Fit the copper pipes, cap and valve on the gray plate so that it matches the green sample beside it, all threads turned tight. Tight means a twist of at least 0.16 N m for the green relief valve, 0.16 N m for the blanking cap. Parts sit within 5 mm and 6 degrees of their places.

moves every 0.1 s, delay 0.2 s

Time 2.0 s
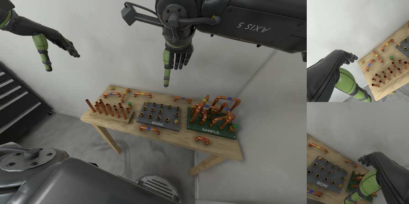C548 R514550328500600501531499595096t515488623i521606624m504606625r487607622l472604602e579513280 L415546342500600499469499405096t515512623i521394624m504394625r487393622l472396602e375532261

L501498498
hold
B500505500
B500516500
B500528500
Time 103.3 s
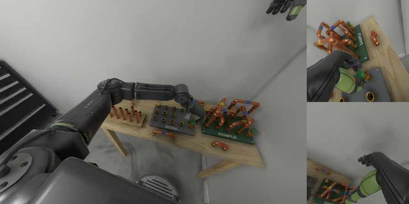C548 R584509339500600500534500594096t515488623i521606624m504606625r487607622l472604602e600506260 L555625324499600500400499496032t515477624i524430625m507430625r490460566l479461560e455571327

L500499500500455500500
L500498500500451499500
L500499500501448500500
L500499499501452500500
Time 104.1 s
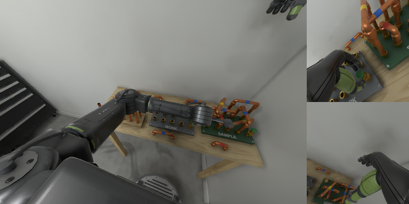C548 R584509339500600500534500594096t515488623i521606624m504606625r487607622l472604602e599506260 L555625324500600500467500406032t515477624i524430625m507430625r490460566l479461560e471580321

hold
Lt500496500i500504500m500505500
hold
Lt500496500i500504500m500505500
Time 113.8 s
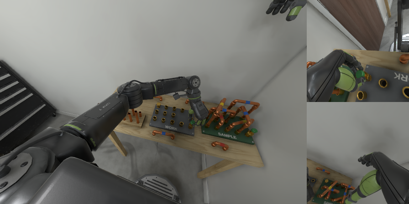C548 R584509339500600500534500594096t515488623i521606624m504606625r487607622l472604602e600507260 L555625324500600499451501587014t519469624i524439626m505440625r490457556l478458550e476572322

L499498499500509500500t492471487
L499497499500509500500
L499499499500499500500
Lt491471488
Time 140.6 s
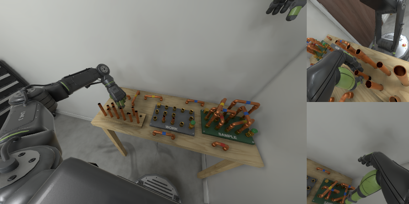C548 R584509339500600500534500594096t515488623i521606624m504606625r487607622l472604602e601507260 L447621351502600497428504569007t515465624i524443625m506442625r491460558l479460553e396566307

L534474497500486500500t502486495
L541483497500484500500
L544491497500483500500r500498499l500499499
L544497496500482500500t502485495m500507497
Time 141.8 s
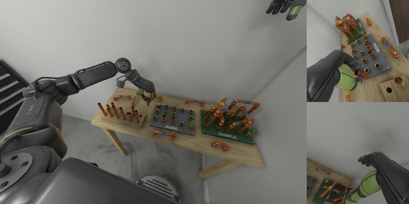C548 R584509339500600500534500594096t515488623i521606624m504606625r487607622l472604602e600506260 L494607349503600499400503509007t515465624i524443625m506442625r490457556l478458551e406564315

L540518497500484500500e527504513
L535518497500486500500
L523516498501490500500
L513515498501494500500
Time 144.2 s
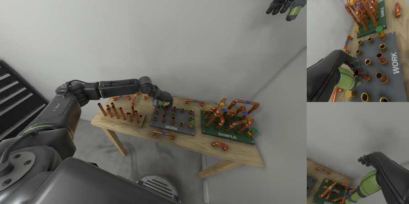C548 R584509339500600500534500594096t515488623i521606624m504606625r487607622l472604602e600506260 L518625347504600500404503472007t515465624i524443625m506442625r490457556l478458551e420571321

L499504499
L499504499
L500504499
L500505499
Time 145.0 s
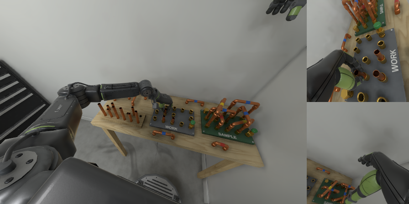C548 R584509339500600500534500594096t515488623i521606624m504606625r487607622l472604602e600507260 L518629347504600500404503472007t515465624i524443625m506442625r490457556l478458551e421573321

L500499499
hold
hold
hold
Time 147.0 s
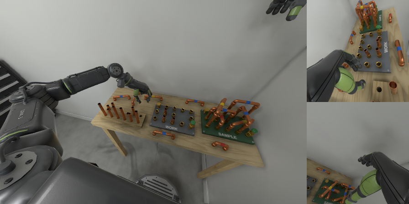C548 R584509339500600500534500594096t515488623i521606624m504606625r487607622l472604602e601506260 L482610351510598481404504472030t514476624i524430625m506431625r490459565l479461559e398565308

L446498506492501498500
L446500506492501498500
L446502506491500498500
L447505505491500498500
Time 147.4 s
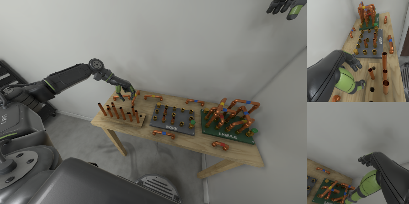C548 R584508339500600500534500594096t515488623i521606624m504606625r487607622l472604602e600506260 L455608354514593467404504472030t514476624i524430625m506431625r490459566l479461559e389562300

L448509505492501498500
L451514504493501499500e507503508
L461520503494500499500
L472525503496500500500
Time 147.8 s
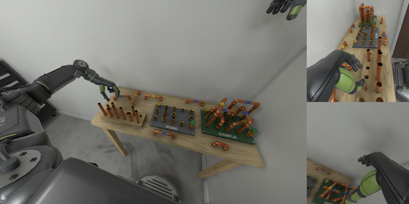C548 R584509340500600500534500594096t515488623i521606624m504606625r487607622l472604602e601506260 L432613356517588456404504472030t514476624i524430625m506431625r490459566l479461559e390564300

L486525501
L496519499499500500500
L500510498
hold
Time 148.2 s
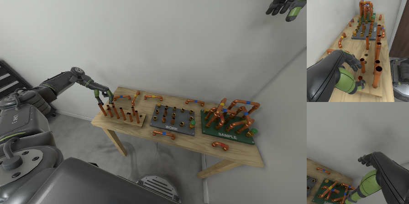C548 R585509339500600500534500594096t515488623i521606624m504606625r487607622l472604602e601507260 L424623356518586452404504471030t514476624i524430625m506431625r490459566l479461559e393568303

L501499499
hold
L501500499t501496500i500505500m500504500
L502507499501501501500
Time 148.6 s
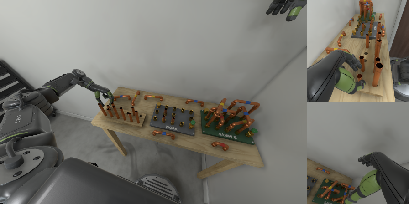C548 R585509339500600500534500594096t515488623i521606624m504606625r487607622l472604602e601507260 L424625356518586452404504471030t514476624i524430625m506431625r490459566l479461559e394569303

L503514499t500496500i500505500m500504500
L502514499t500496500i500505500m500504500
L501511499i500505500m500504500
L501505499t500497500i500505500m500504500
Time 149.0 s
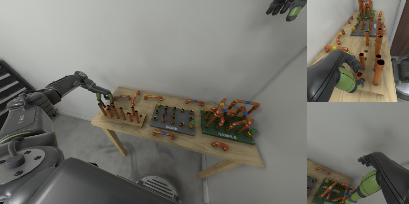C548 R585509339500600500534500594096t515488623i521606624m504606625r487607622l472604602e601507260 L425630357517586452404504472020t515471624i524437625m506436625r490459566l479461559e395571304

Lt500496500i500505500m500504500
Lt500496500i500505500m500504500
L501499499500500501500t500496500i500506500m500504500
Lt500499500i499502500m500501500
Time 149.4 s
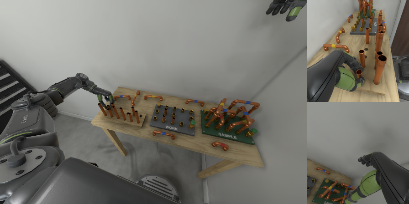C548 R584509339500600500534500594096t515488623i521606624m504606625r487607622l472604602e601507260 L425631357517586452404504472011t515468624i524442626m506441625r490459566l479461559e396572304

Lt501492497i499503498m500502498r500500499l500500499
L500499498t501486495i498506497m500505497r500500497l501500497
Lt502483494i498508497m499507497
Li498508497r500500497l501499497
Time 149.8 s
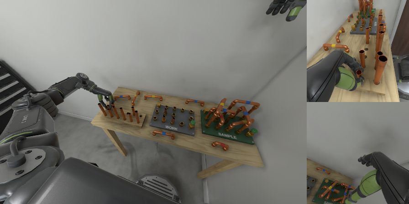C548 R585509339500600500534500594096t515488623i521606624m504606625r487607622l472604602e601507260 L425631357516586452404503472009t515467624i524444626m506441625r490459566l479461559e396572305

Lm499508497r500500497l501500497
Lt501485495i498508497r500500497l500500498
Lr500500497l500500498
hold
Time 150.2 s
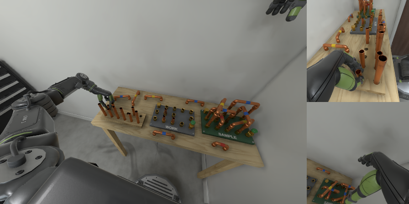C548 R584509339500600500534500594096t515488623i521606624m504606625r487607622l472604602e601507260 L425631357516586452404503472007t515465624i524444625m505442625r490459561l480461555e396572305

Lr500499497l500499498
L501498498
L502498498
Lr499499498l500499499
hold
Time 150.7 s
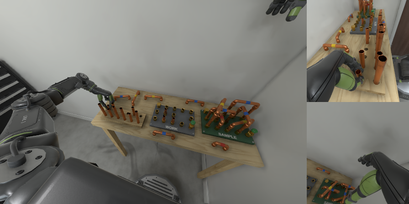C548 R585509339500600500534500594096t515488623i521606624m504606625r487607622l472604602e601507260 L425631357516586452404503472007t515465624i523444625m505442625r490459558l479460552e396572304

hold
L501485498
L501470498
L500456498
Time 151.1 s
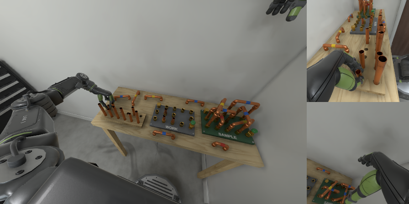C548 R585509339500600500534500594096t515488623i521606624m504606625r487607622l472604602e601507260 L425631356516586452404503472007t515465624i523444625m505442625r490458556l478459551e396571304

L502450498e492481496
L509453497500499500500e493482497
L519461496500498500500t500485495r500499499l500499500
L534470494501496500500
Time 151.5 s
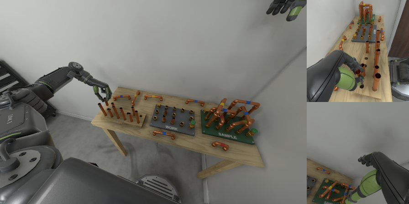C548 R585509339500600500534500594096t515488623i521606624m504606625r487607622l472604602e601507260 L427610356516586452404503472007t515465624i523444625m505442625r490458556l478459551e391563301

L546478492501495500500
L552486491501494500500
L554492491501494500500
L554496490501494500500
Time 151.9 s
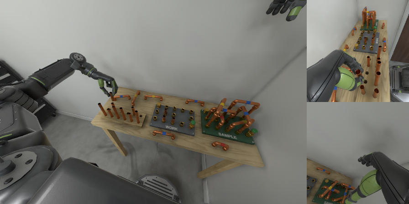C548 R585509339500600500534500594096t515488623i521606624m504606625r487607622l472604602e601507260 L442601354518587454406502466007t515465624i523444625m505442625r490457556l478458551e389561299

L554499490502494500500e506501507
L554501491502493500500e508501509
L554502491501493500500e512502513
L555503490501494500500e516504516
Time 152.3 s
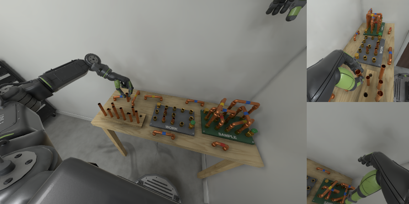C548 R584509340500600500534500594096t515488623i521606624m504606625r487607622l472604602e601507260 L469600351522588459410502457007t515465624i523444625m505442625r490457556l478458551e391561302

L555504490502494500500e519504518
L554505491502494500500
L553506491501494501500
L553507491501493501500
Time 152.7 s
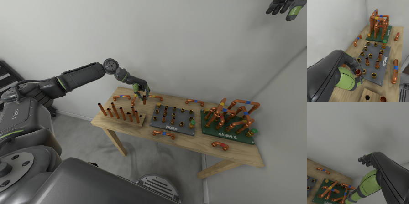C548 R584509340500600500534500594096t515488623i521606624m504606625r487607622l472604602e600506260 L490602348525589462414502450007t515465624i523444625m505442625r490457556l478458551e396562307

L553508491502493500500t499486495
L553509491502494500500e536502521
L553510490501494501500e538500520
L553510491501493501500
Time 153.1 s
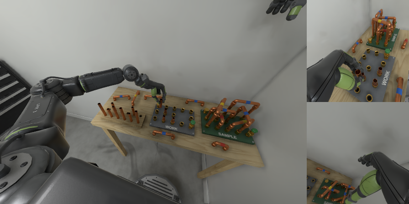C548 R584509339500600500534500594096t515488623i521606624m504606625r487607622l472604602e600506260 L516607344527590466419502441007t514465624i523444625m505442625r490457556l478458551e412564318

L552511491501493501500
L552512491502494500500
L550514491502494500500
L547515492501494501500
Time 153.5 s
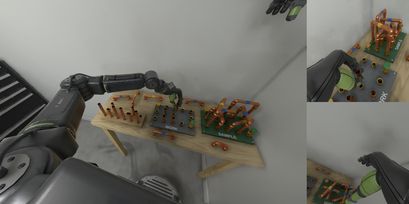C548 R584509339500600500534500594096t515488623i521606624m504606625r487607622l472604602e600507260 L536611341528591469424502435007t514465624i523445625m505441625r490457556l478458551e426565324

L541516493501495501500e543510502
L529514495501496500500e531507500
L517512497501497500500
L506507499
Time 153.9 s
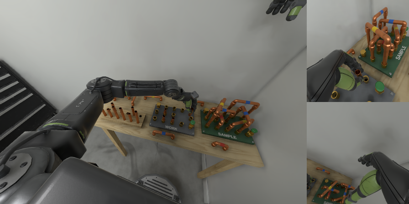C548 R584509339500600500534500594096t515488623i521606624m504606625r487607622l472604602e600506260 L557619338529592473429502429007t514465624i523445625m505441625r490457556l478458551e448571327

Lt501486496m500509496
hold
hold
hold
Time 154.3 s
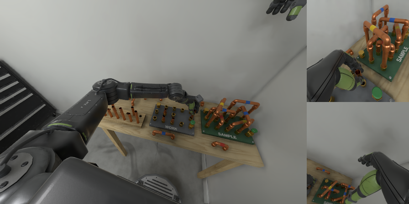C548 R584509339500600500534500594096t515488623i521606624m504606625r487607622l472604602e600506260 L559621338530592474430502428007t514465624i523445625m505442625r490457556l478458551e451572327

hold
hold
L498499500
hold
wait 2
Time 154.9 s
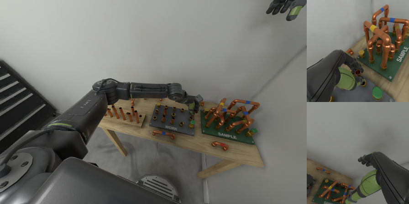C548 R584509339500600500534500594096t515488623i521606624m504606625r487607622l472604602e600506260 L559621339530592474430502428007t514465624i523445625m505442625r490457556l478458551e450572327

L498499498
L497500496501500499500
L497502495
L498503497
L499504499
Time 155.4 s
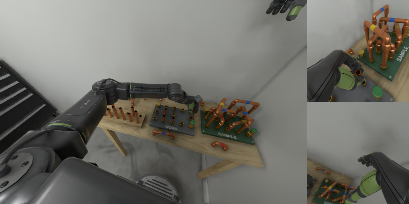C548 R584509339500600500534500594096t515488623i521606624m504606625r487607622l472604602e600506260 L558621338530592475430503428007t514465624i523445625m505442625r490457556l478458551e449572327

L499505499
L500505499
L500505499
L499504499
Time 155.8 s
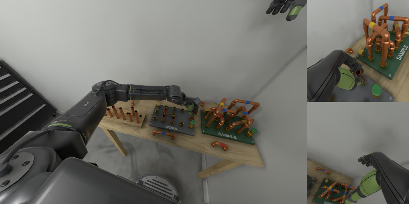C548 R584509339500600500534500594096t515488623i521606624m504606625r487607622l472604602e600506260 L558624337530592475430504428007t514465624i523445625m505442625r490457556l478458551e449574326

L499504499
L499504499
L499504499
L499504499
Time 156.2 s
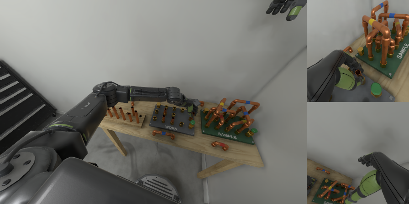C548 R584509339500600500534500594096t515488623i521606624m504606625r487607622l472604602e600506260 L558626337530592475430503428007t514465624i523445625m505442625r490457556l478458551e450576326

L499504499
L499504499
hold
hold
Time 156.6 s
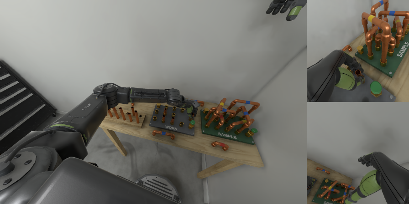C548 R584509339500600500534500594096t515488623i521606624m504606625r487607622l472604602e600506260 L558628337530592475430504428007t514465624i523445625m505442625r490457556l478458551e450576325

Lt500488496i499506498m500508497
Lt500495498i500503499m500503498
Lt500501500i500499500m500499500
L499498499t500503500i500497500m500497500
L499491499t500504500i500495500m500495500
L499483499t500510500i500486500m500489500r500501504l501502502
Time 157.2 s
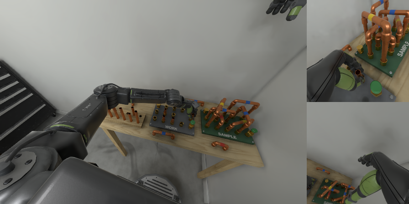C548 R584509339500600500534500594096t515488623i521606624m504606625r487607622l472604602e600506260 L558629337530592475430504428011t514467624i524443625m505440625r490457556l478458551e450577325

L499482498t501508500i500489500m501492500l500501503
L499485498t501505500r500502507l501502505
L499491499l500501504
L499496499r500499503
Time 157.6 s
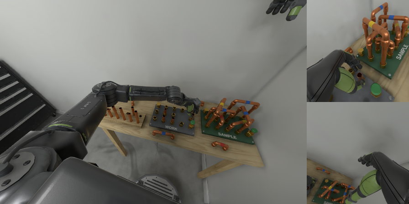C548 R584509339500600500534500594096t515488623i521606624m504606625r487607622l472604602e600506260 L558623337530592475430504428029t515476624i524431625m506431625r490458559l478459554e449575326

Lr500500502l500500502
Lr500500502
Ll501500502
Lt500503501i500495501m500504498
Lt500514502i498483502m499516487
Lt500527501i495474501m499525468
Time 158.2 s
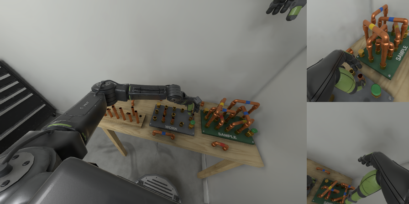C548 R584509339500600500534500594096t515488623i521606624m504606625r487607622l472604602e600506260 L558622337530592475430504428031t515476624i524431625m506431625r490459565l478461558e449573326

Lt500530498i494473498m500518462r500501501
Lt500522497i494481496m501508470
Lm501501482
Lm500501491
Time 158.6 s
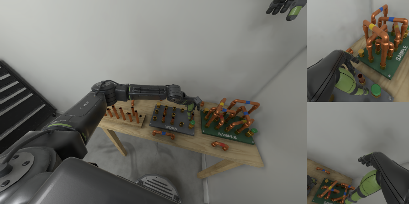C548 R584509339500600500534500594096t515488623i521606624m504606625r487607622l472604602e600506260 L558622337530592475430504428062t515505625i518400626m505456588r490460566l479461559e449573326

hold
hold
hold
hold
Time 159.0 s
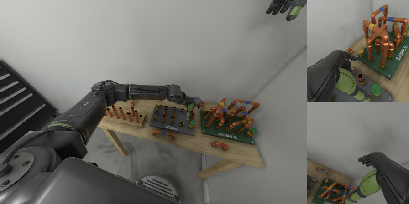C548 R584509339500600500534500594096t515488623i521606624m504606625r487607622l472604602e600506260 L558622337530592475430504428072t515512623i516394624m506457575r490460566l479461559e449574326

L500487498t500496501i499504501e500491502
L501474496500499499500t500484502i499518502e502484504
L504465492500498499500t500484501
L507463487499497500500t500488500i500513500
L511462483498495499500t500491500i500510500
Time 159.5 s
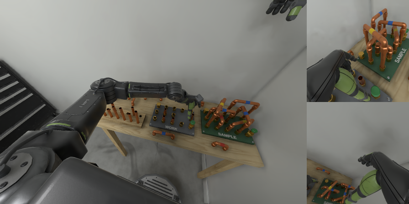C548 R584509339500600500534500594096t515488623i521606624m504606625r487607622l472604602e600506260 L558617337531592475431504428062t515506624i515402625m506457575r490460566l479461559e449570327

L514466479498494499500t500488500i500511500
L516470475498494499500t500488500i500512500
L518474472498493499500t500490500i500512500
L521481470498491499500t500491500i500506500e529489497
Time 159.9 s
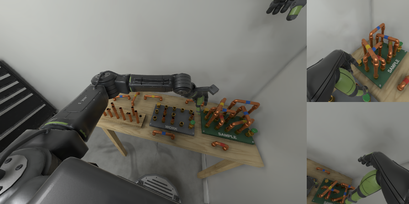C548 R584509339500600500534500594096t515488623i521606624m504606625r487607622l472604602e600506260 L563601330534591475436503423037t515490625i515419626m506457575r490460566l479461559e454564328

L523488468498491498500t500500499i500502500
L523496466498491498500t501496499i501507499m500500499r500500499
L522505466498491498500t500497500i500502500r500499500
L520516470498491498500t500495500i500505499r500500499
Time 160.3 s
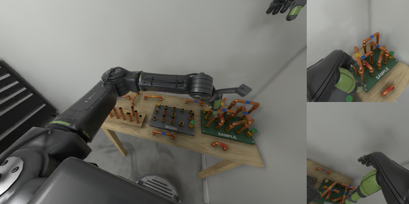C548 R584509339500600500534500594096t515488623i521606624m504606625r487607622l472604602e600506260 L573593318539589477446502416021t515479625i515428626m506457575r490460566l479461559e466559327

L517524474498492498500t500498500i500499500m500499501r500500501
L514531479499494498500i500499500e521518488
L511535483499495499500
L507537487499497499500
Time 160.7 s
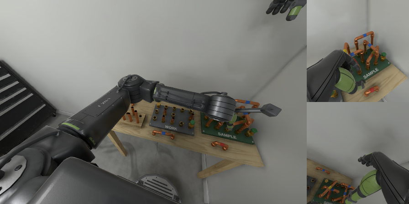C548 R584509339500600500534500594096t515488623i521606624m504606625r487607622l472604602e599507260 L583601303544587480459500409016t515475624i516432625m506457574r490460566l479461559e482567321

L505539491500498499500
L503539494500498499500e502532488
L501537496e499533487
L500529498e497529488
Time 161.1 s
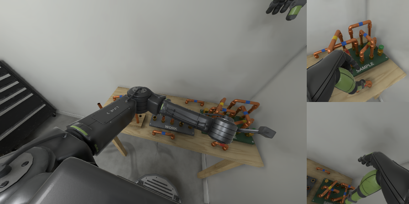C548 R584509339500600500534500594096t515488623i521606624m504606625r487607622l472604602e599506260 L587618299546587482463500407017t515476624i516431625m506456575r490460567l479460559e485578316

L499520499e497524489
L499510499e498515493
hold
hold
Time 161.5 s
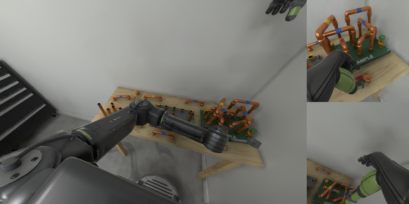C548 R584509339500600500534500594096t515488623i521606624m504606625r487607622l472604602e600507260 L588629298547587482464500407017t515476624i516431625m506456575r490460567l479460559e484588312

hold
L498505500t500496500i500504500
L497512500
L497512500500499501500i500504500
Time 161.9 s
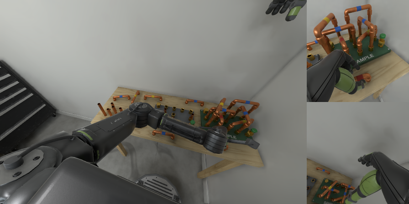C548 R584509339500600500534500594096t515488623i521606624m504606625r487607622l472604602e600507260 L588631298547587482464500407016t515475624i516431625m506456575r490460567l479460559e484590311

L498508499t500497500i500504500
L499503499500500500500t500497500i500504500
Lt500497500i500505500
L499499500t500497500i500505500
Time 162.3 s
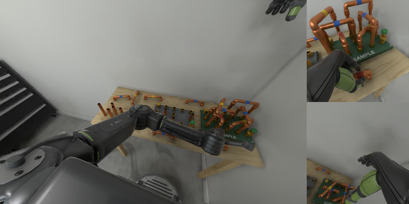C548 R584509339500600500534500594096t515488623i521606624m504606625r487607622l472604602e600507260 L587635298546587482464500407010t515471624i516436625m506456575r490460567l479460559e484591310

Lt499497500i500505500
Lt500499500i500502499r500500499
Lt500494498i501507497m500500498r500500498l500500499
Lt501488496i502512495m500500497r500500497l500500497
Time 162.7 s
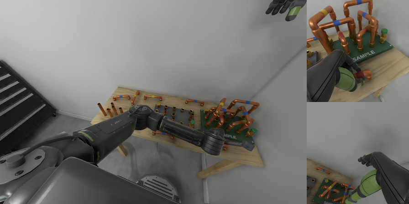C548 R584509339500600500534500594096t515488623i521606624m504606625r487607622l472604602e600507260 L588635298546587482464500407006t515469624i516440626m506456575r490460567l479460559e484592310

Lt501486496i502513496m500500497r500500497
Lm500500497r500500497l501499498
Lm500500497r500500497l501499498
Lm500500497r500500497l501499498
